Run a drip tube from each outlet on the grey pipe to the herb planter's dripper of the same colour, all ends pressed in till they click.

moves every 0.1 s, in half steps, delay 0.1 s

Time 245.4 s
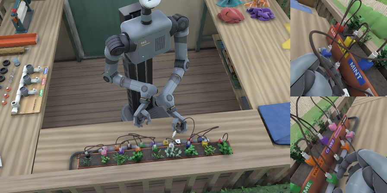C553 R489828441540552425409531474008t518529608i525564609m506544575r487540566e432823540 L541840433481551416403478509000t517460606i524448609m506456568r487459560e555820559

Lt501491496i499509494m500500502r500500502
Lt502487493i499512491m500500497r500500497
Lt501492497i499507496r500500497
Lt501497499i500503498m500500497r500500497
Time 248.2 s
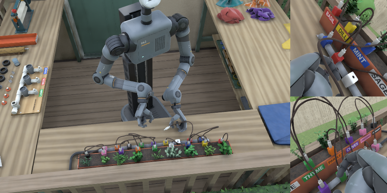C553 R495828443552565445426503433013t517526608i526567609m506544575r487540566e417818533 L538845442451542424414466537014t517475607i526432609m506456575r487460566e567822573

R522504503499468521500 L498504496498512506500
R523504501499470521500 L498504499499508504500
R526504500496468521500e483484460
R529506500496468521500e483482456
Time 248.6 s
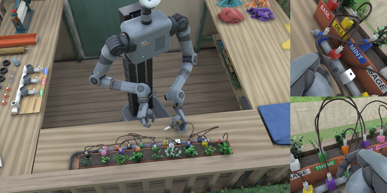C553 R501829444553573456444491418013t517526608i526567609m506544575r487540566e412815527 L537845442443539428419463544014t517475607i526432609m506456575r487460566e571820572

R528508497499468521500
R529506495499470521500 L499502497
R529506495499470521500
R528508494499468521500
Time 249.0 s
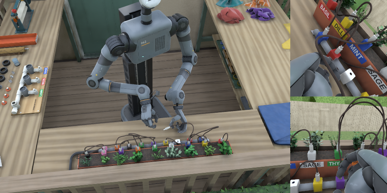C553 R507830444550580466466482408013t517526608i526567609m506544575r487540566e410812518 L537845442443539428419463544014t517475607i526432609m506456575r487460566e571820572

R525508495499468521500
R523506494497468519500e493476452
R523506494497468519500e494472451
R522506493499470521500
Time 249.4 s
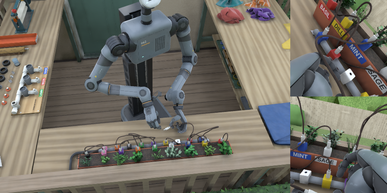C553 R513831443544587476492477403013t517526608i526567609m506544575r487540566e409808509 L537845442443539428419463544014t517475607i526432609m506456575r487460566e571820572

R520506491499470521500
R519508493497468522500
R518506495497468519500
R516504494497470519500
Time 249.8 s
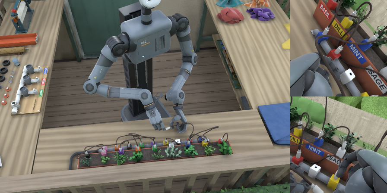C553 R517833441534593484519476405013t517526608i526567609m506544575r487540566e409802499 L537845442443539428418463544014t517475607i526432609m506456575r487460566e571820572

R514504493499470521500
R515504495499468521500
R512504496499468521500e505462456
R510504495497472519500e506464461 Li500499501
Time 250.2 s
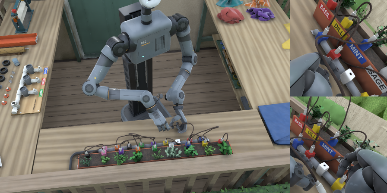C553 R520834441522597489544480412013t517526608i526567609m506544575r487540566e410796490 L537845442443539428418463544014t517475607i526432609m506456575r487460566e571820572

R509504497500482512500
R507504500
hold
hold
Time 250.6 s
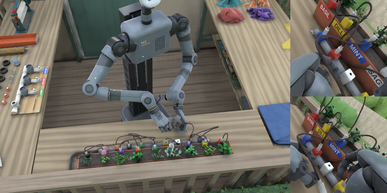C553 R521834440516598490554483418013t517526608i526567609m506544575r487540566e411791485 L537845442443539428419463544014t517475607i526432610m506456575r487460566e571820572

Li500501499
hold
R501502498502502501500
R503506495509506508500
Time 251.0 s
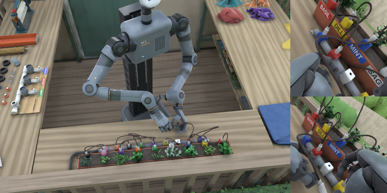C553 R521834440516598490554483418013t517526608i526567609m506544575r487540566e411792485 L537845442443539428419463544014t517475607i526432609m506456575r487460566e571820572

R504508493519512515500
R507512493526514519500
R508514495526514522500
R507514497525514521500
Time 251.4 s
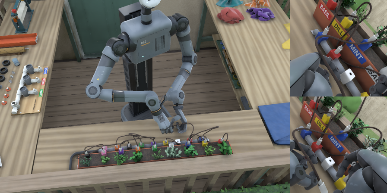C553 R522836439505600504548501412013t517526608i526567609m506544575r487540566e417792481 L537845442443539428418463544014t517475607i526432609m506456575r487460566e571820572

R506512499526514519500
R506512499526514519500
R507510500523514520500
R506510502523514520500
